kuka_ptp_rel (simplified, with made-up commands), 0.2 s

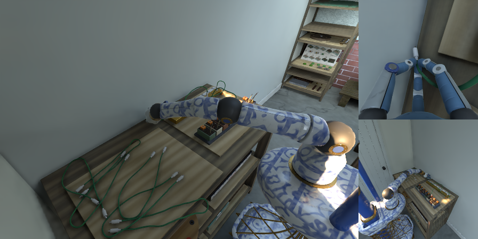R joints -29 76 -22 41 -28 36 -108, 826 163 861, 68 -30 -67, -61 27 -75, 0, tips 0 -13 148, 6 3 149, -4 2 149. Torso joints 521. Base. Camera 96 661 1537, 55 -55 -63, -72 -69 -3

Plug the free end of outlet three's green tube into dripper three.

GRIP(6.4)
